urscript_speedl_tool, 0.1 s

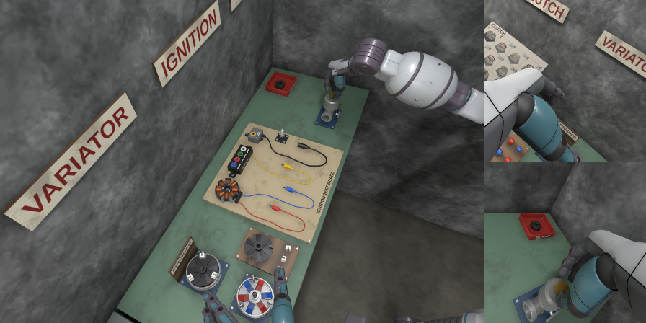R 294 785 874, -1 100 -1, -17 1 98, 27, tips 22 38 152, 34 85 155, 9 85 154. L -33 606 137, -31 46 83, 94 3 33, 119, tips 21 13 152, 30 -130 154, 6 -130 154. Base. Camera 921, -5 81 58, 100 7 0

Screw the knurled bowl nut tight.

speedl(in_tool([0.000, 0.002, -0.004, 0.00, 0.02, -1.73]), a=5) # right
rq_move(165) # right
set_thumb([0.000, 0.000, 0.000]) # right
set_index([0.000, 0.000, 0.000]) # right
set_middle([0.000, 0.000, 0.000]) # right
speedl(in_tool([0.000, 0.000, 0.000, 0.00, 0.00, 0.00]), a=5) # left
rq_move(0) # left
set_thumb([0.000, 0.000, 0.000]) # left
set_index([0.000, 0.000, 0.000]) # left
set_middle([0.000, 0.000, 0.000]) # left
set_base([0.000, 0.000, 0.00])
